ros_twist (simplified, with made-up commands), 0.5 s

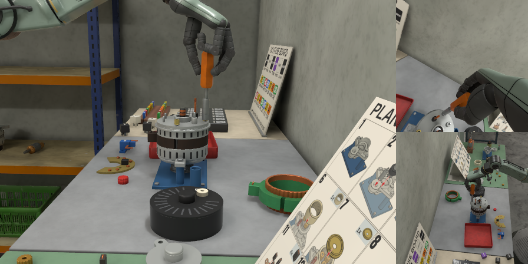R 651 -205 256, -1 0 -100, 79 -62 0, 20, tips 19 37 148, 31 76 150, 7 75 149, -13 48 74. Base. Camera 237 -950 323, 45 86 -25, 89 -46 2

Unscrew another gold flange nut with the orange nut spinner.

twist: {linear: {x: 0.001, y: 0.000, z: -0.001}, angular: {x: 0.00, y: 0.00, z: 1.34}}
gripper: {position: 0.006}
thumb: {thumb_x: 0.000, thumb_y: 0.000, thumb_z: 0.000}
index: {index_x: 0.000, index_y: 0.000, index_z: 0.000}
middle: {middle_x: 0.000, middle_y: 0.000, middle_z: 0.000}
ring: {ring_x: 0.000, ring_y: 0.003, ring_z: -0.009}
cmd_vel: {linear: {x: 0.000, y: 0.000}, angular: {z: 0.000}}
